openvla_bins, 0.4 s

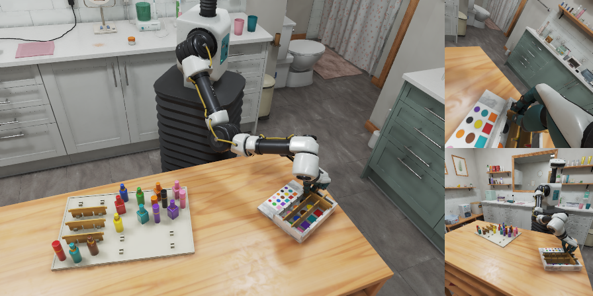R 311 148 1178, -5 73 69, 77 -41 49, 0, tips 15 40 125, 24 53 126, 6 54 125, -10 43 56, -22 42 51. Base. Camera 923, 6 -76 -64

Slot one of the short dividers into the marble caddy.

128 133 132 129 127 129 0 128 128 128 128 128 128 128 128 128 128 128 128 128 128 128 128 128 128
